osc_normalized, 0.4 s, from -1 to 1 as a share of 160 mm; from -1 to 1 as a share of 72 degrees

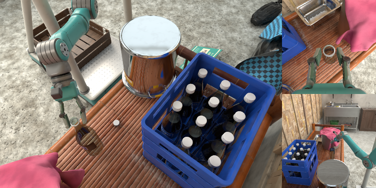R 746 -516 287, 57 -41 -71, -58 -81 0, 43. Camera 1089 -578 867, -34 41 -85, 79 62 -2

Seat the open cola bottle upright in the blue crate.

[-0.001, 0.000, 0.003, 0.000, 0.000, 0.000, 0.57]
